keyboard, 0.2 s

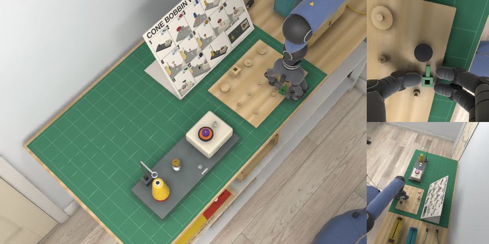R 277 1509 834, 0 100 0, 81 0 -58, 22, tips 0 -23 158, 15 22 160, -15 22 160. Base. Camera 2366, -5 90 43, 100 6 0

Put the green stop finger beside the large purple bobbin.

> f2 s1 x6 thumb 0 1 0 index 0 -4 0 middle 0 -4 0
